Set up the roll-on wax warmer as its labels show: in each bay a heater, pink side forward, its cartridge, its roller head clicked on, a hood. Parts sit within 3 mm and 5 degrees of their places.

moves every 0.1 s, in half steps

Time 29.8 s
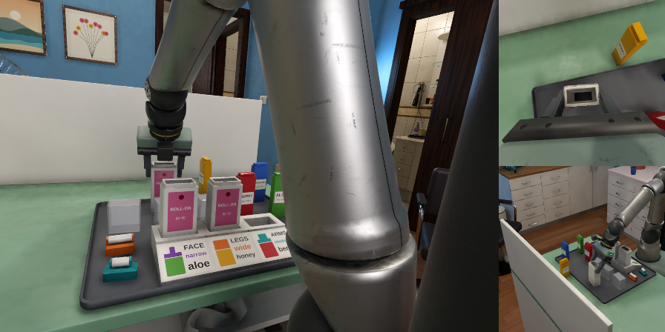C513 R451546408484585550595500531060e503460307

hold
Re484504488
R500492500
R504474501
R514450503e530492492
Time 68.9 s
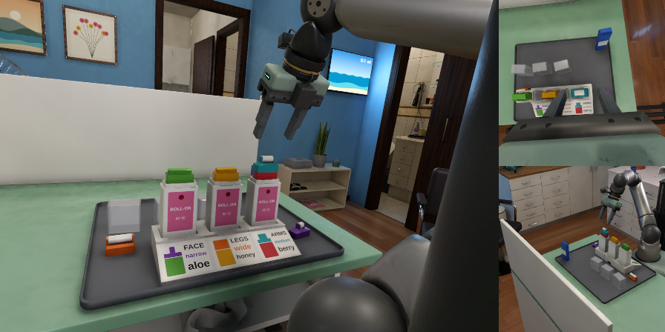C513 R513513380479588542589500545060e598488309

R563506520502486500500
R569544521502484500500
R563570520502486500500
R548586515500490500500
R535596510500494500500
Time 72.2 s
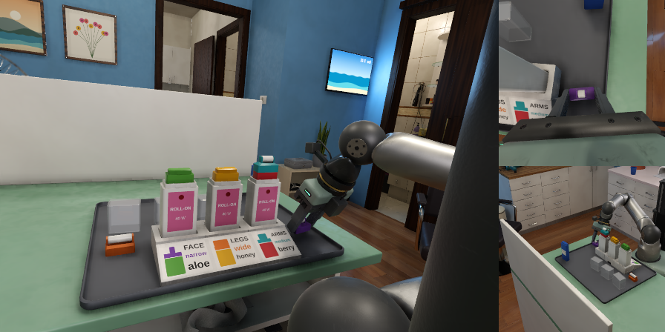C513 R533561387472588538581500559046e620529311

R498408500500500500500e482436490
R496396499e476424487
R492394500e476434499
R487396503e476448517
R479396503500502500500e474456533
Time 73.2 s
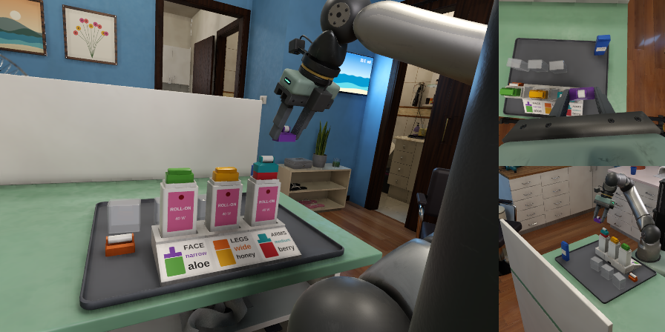C513 R516514387474588539583500556046e603496319

R402512482502508500500
R402520472500508502500
R406520463500508502500
R408518451500508500500e437442488
R415520442500508500500e436444482
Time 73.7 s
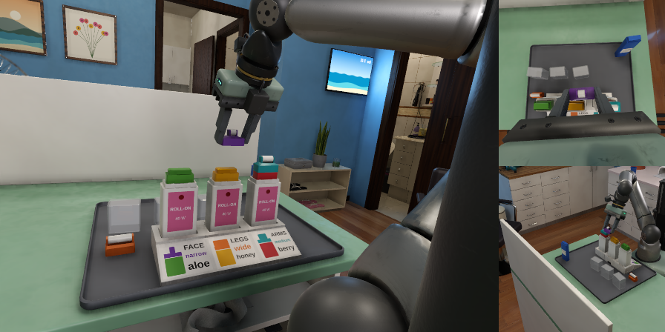C513 R490518378477588542587500549046e586480321

R422520436500508502500
R431520433500506502500
R446520441500504502500
R462518457
R479514475498502500500
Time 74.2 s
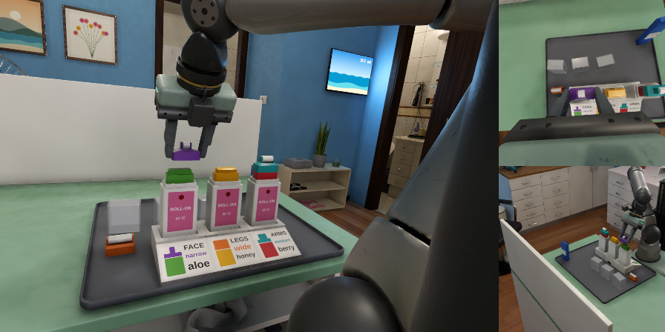C513 R473524362478588543590500544046e574470317

R492512490
R498506498500500500500
hold
hold
R500508500
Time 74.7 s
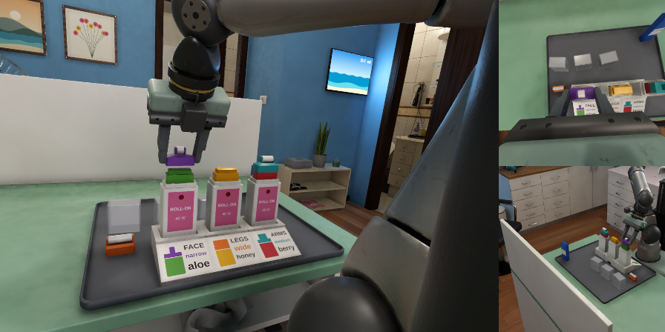C513 R472525361479588543590500544046e572469316

R500518500
R502522500
R502522500
R502526500
R500532500
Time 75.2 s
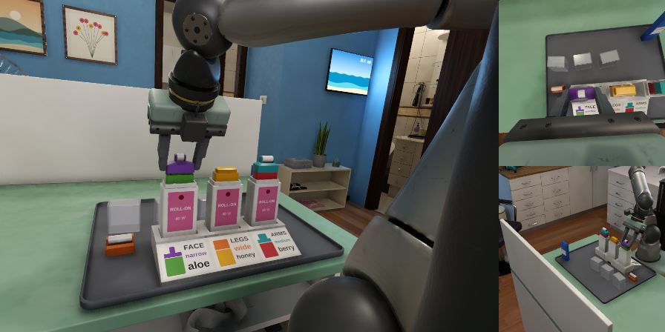C513 R472529361478587544590500544046e572469316

R500528500
R500522500
R500514500
R500502500
R500492500e502504509
R500482500e504504509
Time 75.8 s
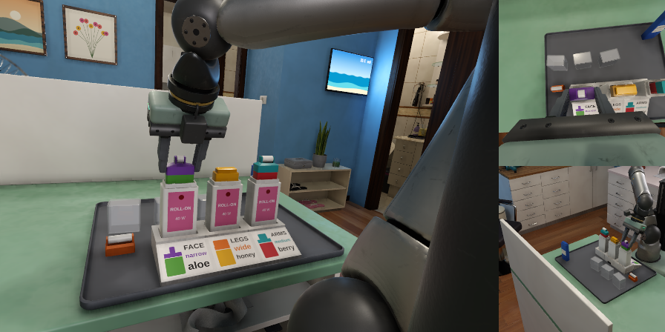C513 R472529361479588543590500544046e572469316

R500484500e503500505
Re502498500
hold
hold
R500506500
R500512500
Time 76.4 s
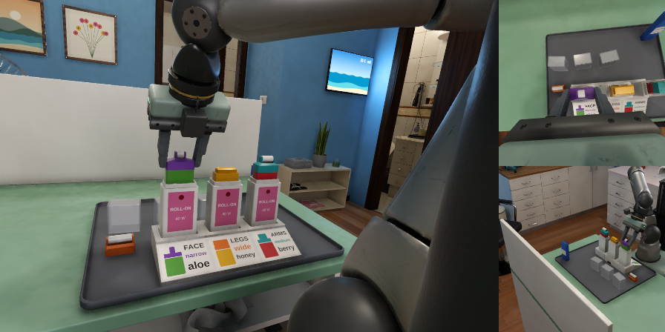C513 R472527361479588543590500544046e572469317

R500512500
R500508500
R500502500
hold
hold
R500500500500500500514
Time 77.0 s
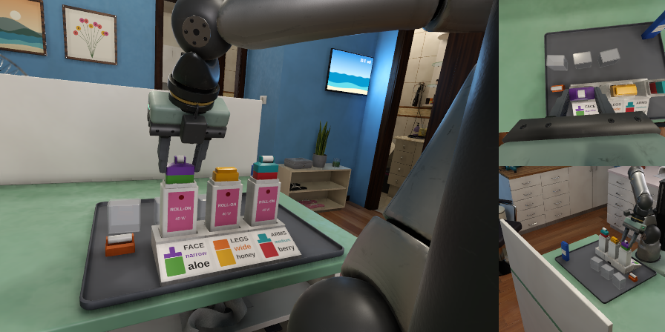C513 R472529361479588543590500544046e572469317

hold
hold
hold
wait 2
R500480500
R500456500
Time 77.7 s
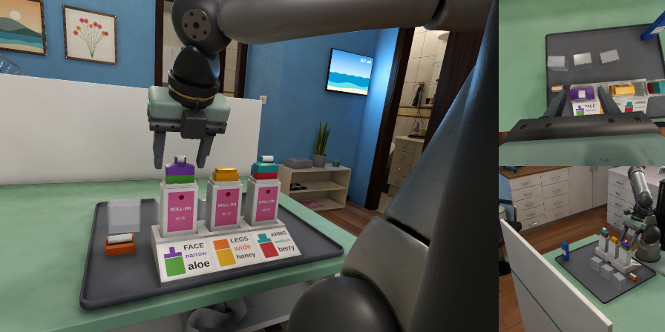C513 R472526361479588543590500543060e572469317

R496436499
R486430497
R465448492
R443476489500498500500
R423506487502498500500
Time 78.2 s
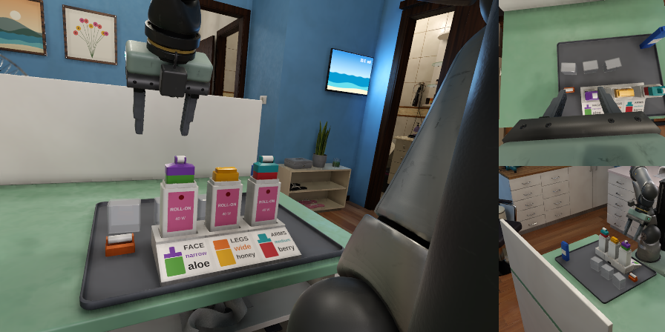C513 R462514359479588543590500544060e565466316

R417528486
R429556486
R449578489e443482491
R471594493e456488494
R486602497
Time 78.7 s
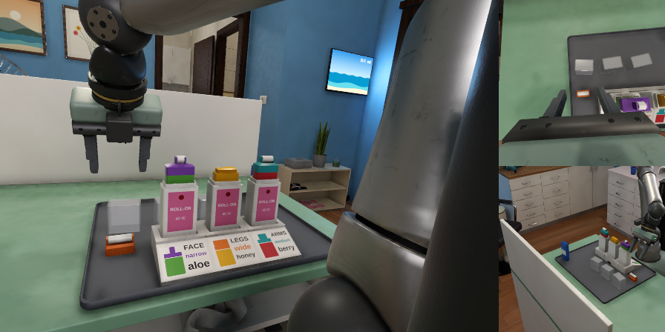C513 R448533356479588543590500544060e547460313

R496602499
R500598500500498500500
R502580500
R502558500
R500534498
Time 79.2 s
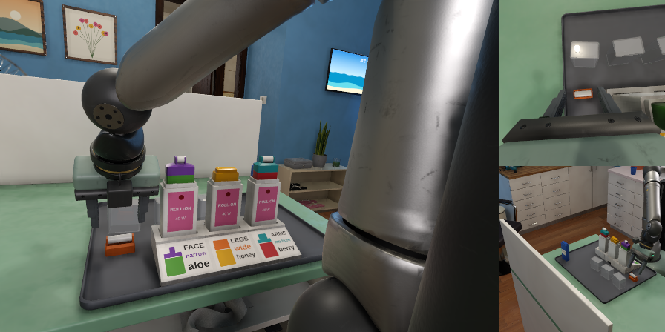C513 R448555356479588543589500545060e536457309

R500516500
R500506500
hold
hold
hold
R502520500
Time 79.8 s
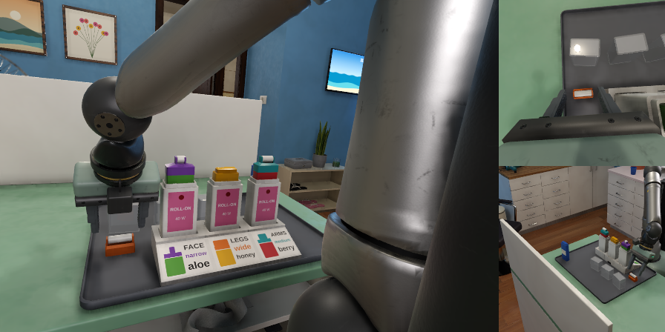C513 R448556356478588543589500545060e534457308

R502542500
R500548500
R500542498
R500526498
hold
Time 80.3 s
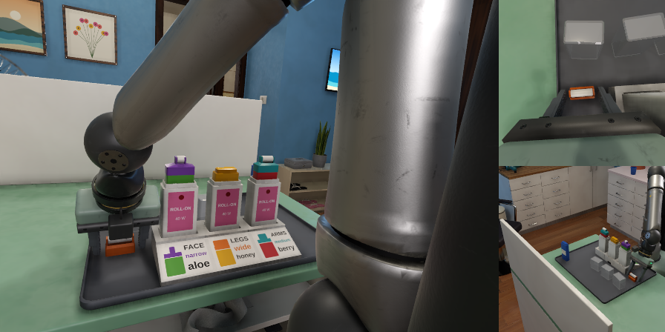C513 R448566356478588543589500545060e525457306

hold
hold
R500500500500500500475
hold
hold
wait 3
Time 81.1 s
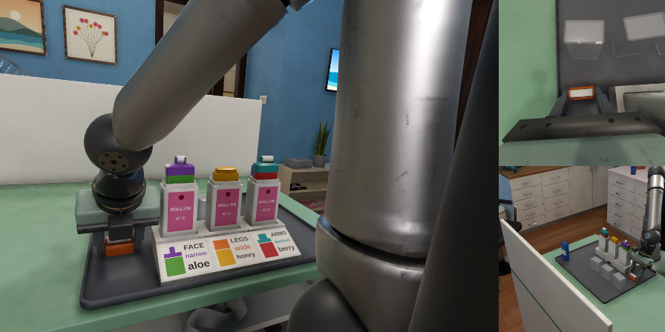C513 R448566356478588543589500545046e525457306

R500478500
R500452500
R500426500
R500408500e570508526
R500398500
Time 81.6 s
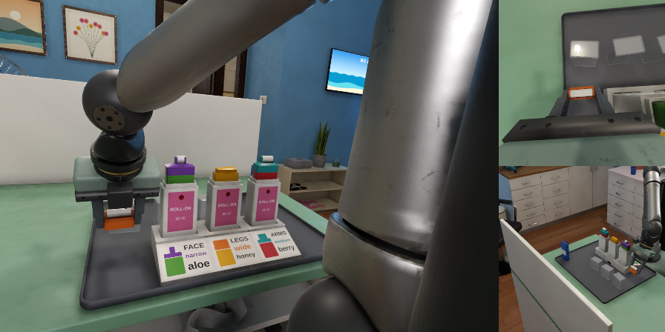C513 R448551356478588543589500545046e538458309

R500396502
R504396501
R510396502
R519400506
R530412511e543514518
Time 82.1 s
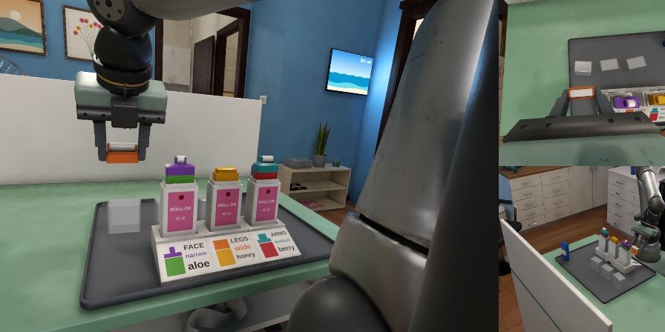C513 R450523357478588543589500545046e551461313

R548440517
R565470523
R582492526500502500500
R595504531
R601508533500502500500e590546508
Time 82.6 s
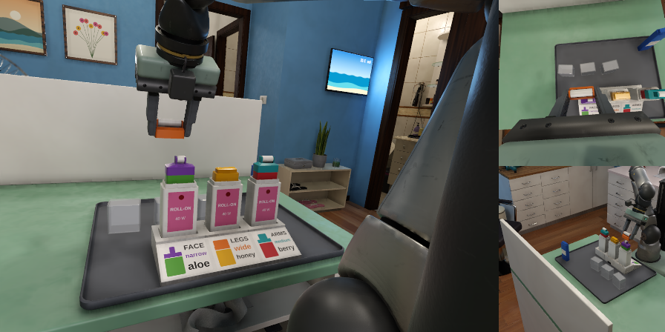C513 R469515363478588543590500545046e570468317

R600510530e587550503
R588518528e575548496
R575526523e559544493
R546534514e538530494
R519540506e517514498
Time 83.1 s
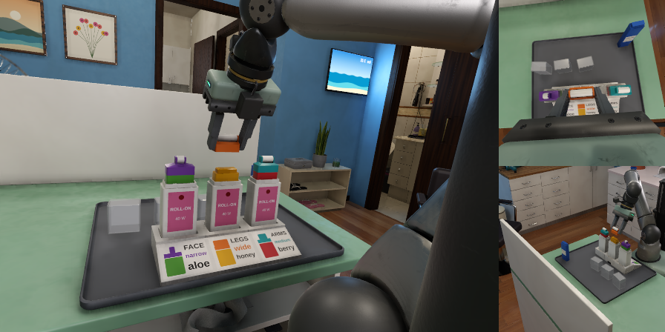C513 R491520370478587543590501544046e589481317

R502532502
R500518500
hold
R500502500
hold
hold
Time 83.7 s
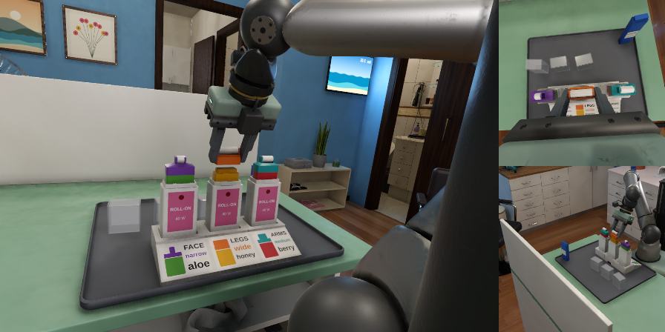C513 R491525370479588543590500544046e590481316

R500510500
R500518500
R500522500500502500500
R500522500
R500526500
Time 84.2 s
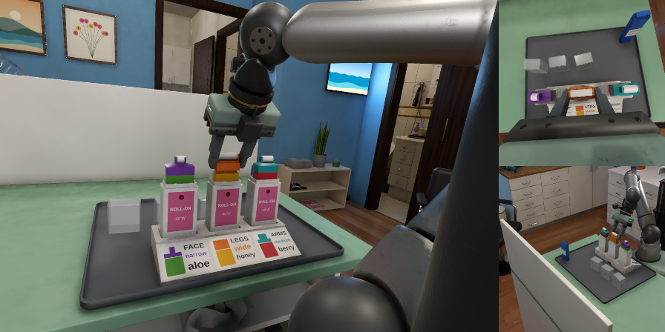C513 R491528370478587545590501543046e590481316

R500532500
R500530500
R500522500
R500514500
R500504500
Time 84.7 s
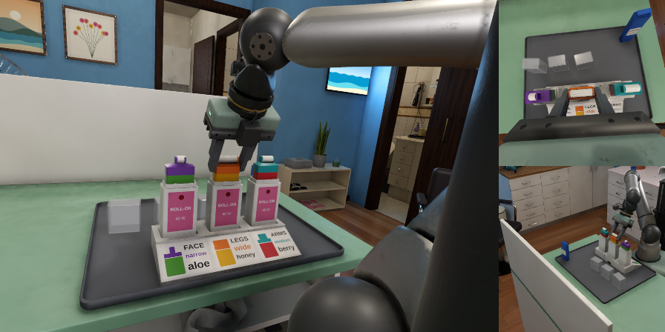C513 R491529370478587545590500543046e590481315

R500492500
R500482500
R500484500
hold
hold
R498506500
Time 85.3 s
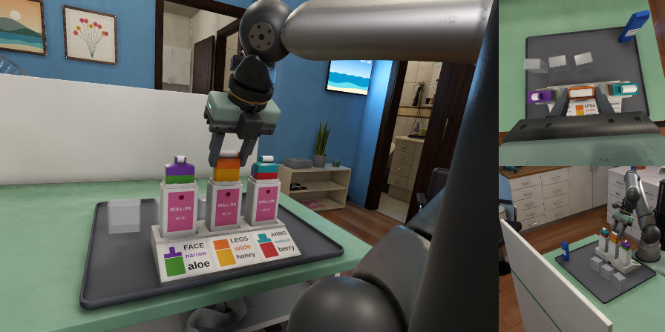C513 R491527370479588543590500543046e589481316

R498512500
R500512500
R502508500
hold
R500500500
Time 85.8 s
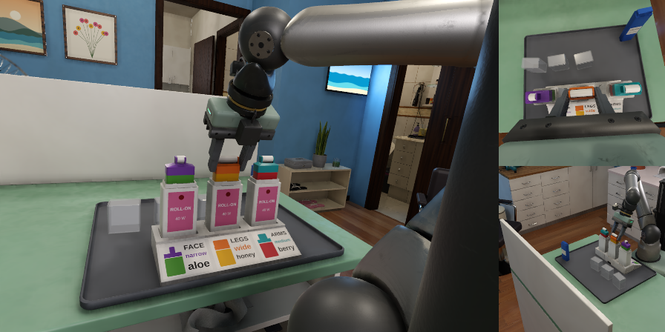C513 R491529370479588544590500543046e589481315

hold
hold
R500500500500500500514
hold
hold
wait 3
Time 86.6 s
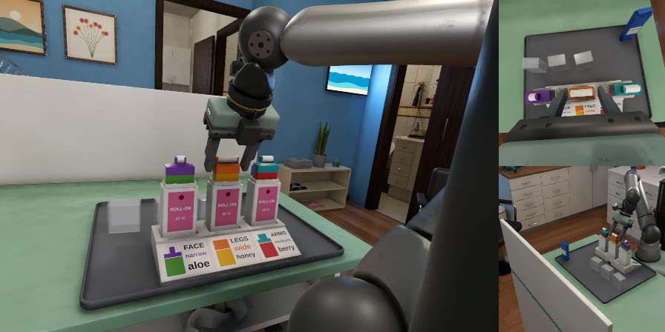C513 R491529370479588544590500543060e589481315

R500478500500500500514e501502506
R498454502e498500508
R490436510
R477432520
R457458536500502500500
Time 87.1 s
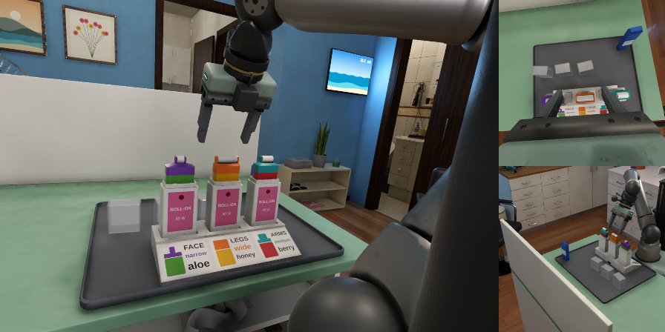C513 R488515373479588543590500543074e586478317

R438492548502504500500
R424526549502504500500
R419548541502504500500e413456515
R413558530504504501500
R410560517503506503500
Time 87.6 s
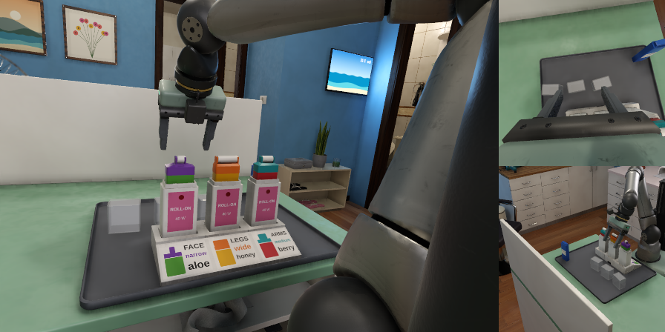C513 R466525384481587546592500539074e563466321

R409562502502506502500
R410562490502504500500
R413562479502504500500
R420564472502504502500
R442560475
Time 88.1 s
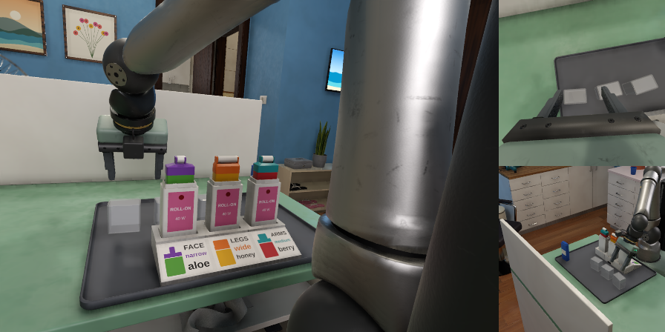C513 R443542380482586548594500535074e528457310

R465552482
R485534493
R497520497500500500500
R502508500
hold
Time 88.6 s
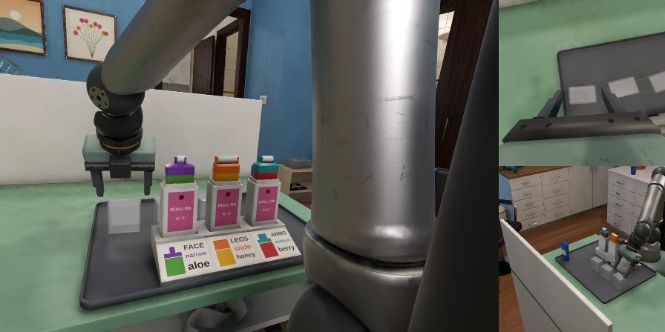C513 R440549378482586548594500535074e517458303

hold
R500518500500502500500
R500536500
R500542500
R502536500e461506481
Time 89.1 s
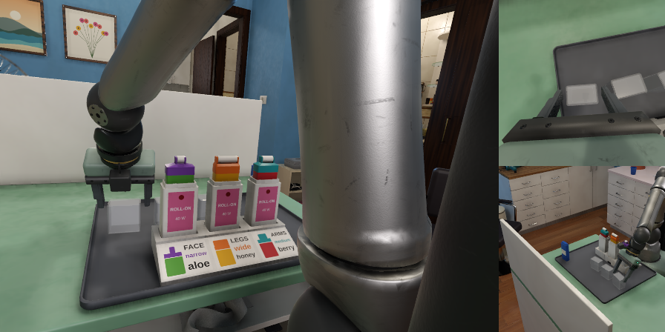C513 R440556378483586548594500534074e511458301

R500522500e474504486
hold
hold
hold
R500500500500500500483
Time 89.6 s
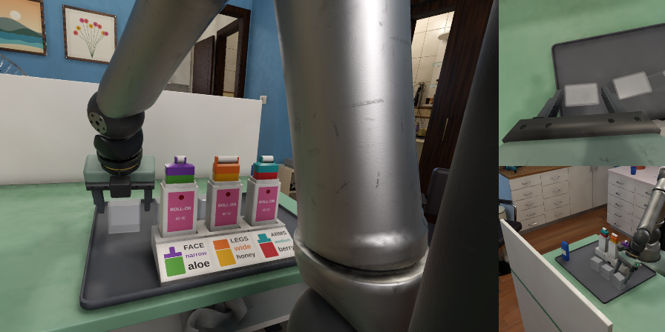C513 R440558378483586548594500534071e508459299

hold
hold
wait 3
R500476498
R500448498
R503422497
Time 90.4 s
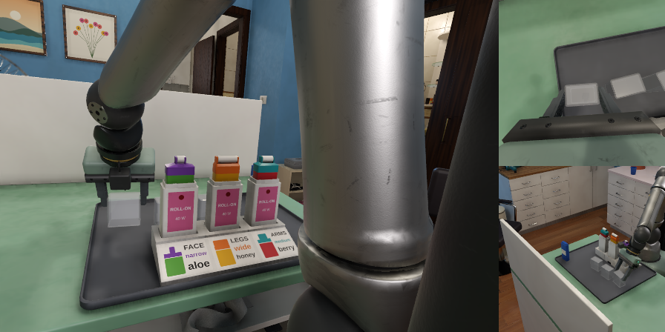C513 R440552378483586548594500534060e513458301

R507404495
R516394493
R525392491500498500500
R534396483
R546402475500496500500
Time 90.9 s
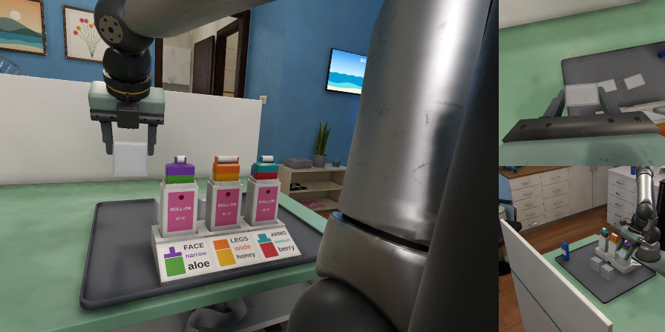C513 R446524375482586548594500535060e541459318

R561416466500494500500
R574432461500492500500
R581448457500492498500e596540528
R582466455498492498500
R566494463498492500500
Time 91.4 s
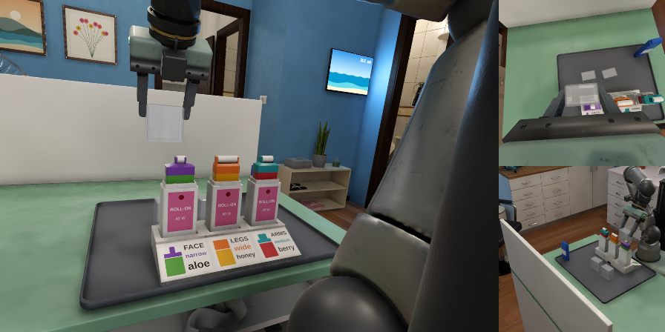C513 R465507365478586547591501541060e567469326

R543516473
R522522484500498498500
R508516493
R500510498
hold
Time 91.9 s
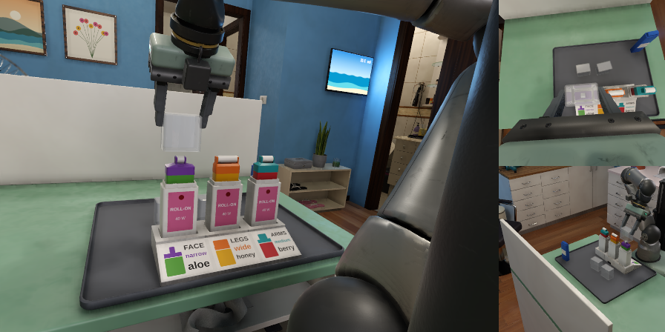C513 R472510361477586546590500543060e574473327

hold
hold
R500516500
R500536500
R500548502
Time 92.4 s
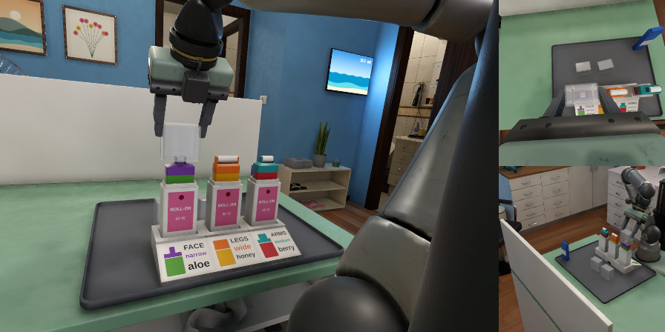C513 R471516361478586546590500543060e574473326

R500552500e503504507
R500544500
R500530500
R500522500
R500518500
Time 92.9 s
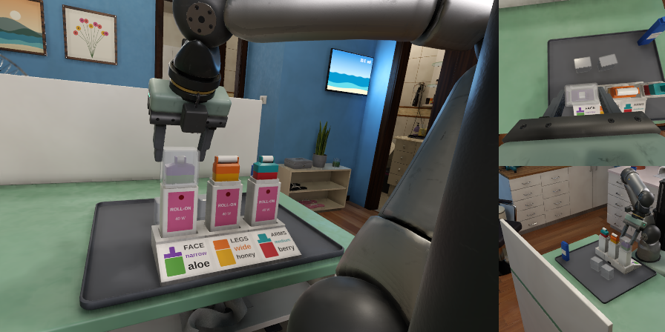C513 R471525362478586546590500543060e575473327

hold
hold
hold
R500500500500500500514
hold
hold
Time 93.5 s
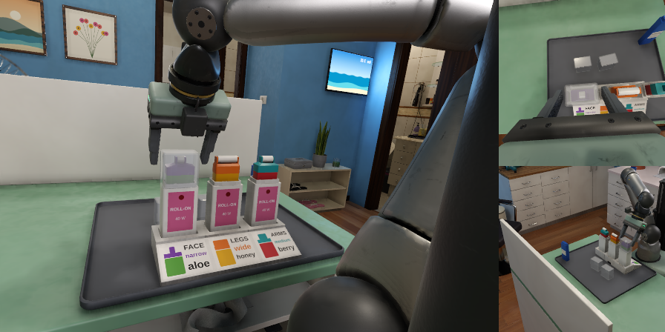C513 R472526361478586546590500543074e575473327

hold
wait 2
R500480500
R500460502498500500500
R496448507
R492450519497498497500
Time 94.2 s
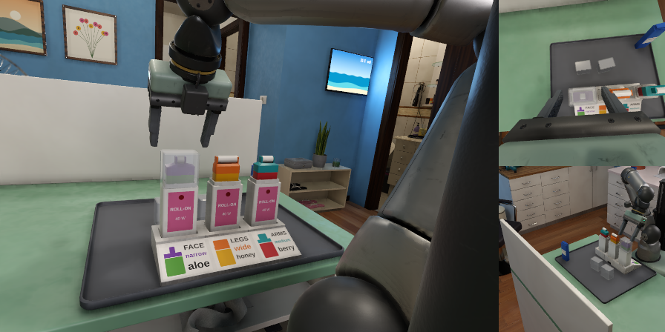C513 R471517363478586545590500544074e574473327

R486478536493498496500e474492517
R478512552489496495500
R472542559487494493500
R472560561485494493500
R474574562485496493500e448490531
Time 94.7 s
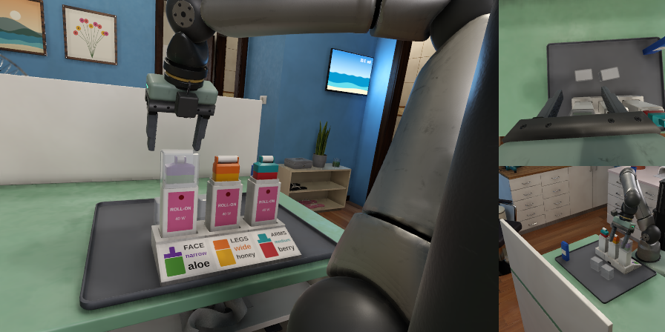C513 R465525377482593533588500547074e564470332

R477578558487496493500e449496538
R479582549491496494500e453500537
R484584537495498497500
R491572521
R498554508
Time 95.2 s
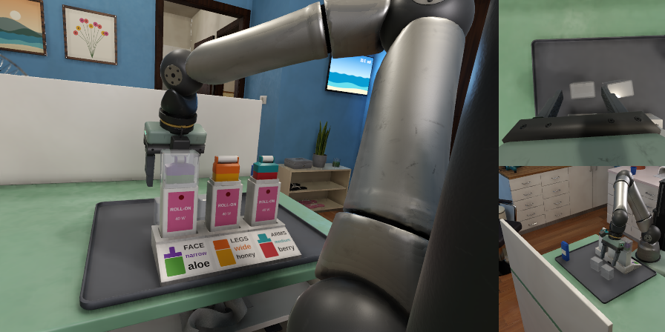C513 R461546387485595527587500549074e552469341

R500534500500500500500
R498518500
hold
R500502500
hold
hold
